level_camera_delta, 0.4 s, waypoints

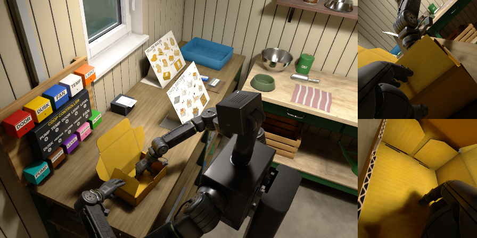R -109 1199 959, -1 100 0, -87 -1 -49, 60, tips 13 -11 102, 13 87 104, 5 37 62, -8 33 56, -18 32 50. L -214 1117 789, 17 93 32, -43 36 -83, 55, tips 13 -36 104, 19 -102 98, 3 -104 102, -12 -101 97, -27 -94 82. Base. Camera 1210, 4 64 77, 100 -6 0

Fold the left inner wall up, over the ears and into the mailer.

R502510500500500499486t503505501i500488502m500500500r500500500l500500501 L516550536499511500499i500501501m500501500r500500500l500501500 B500500500
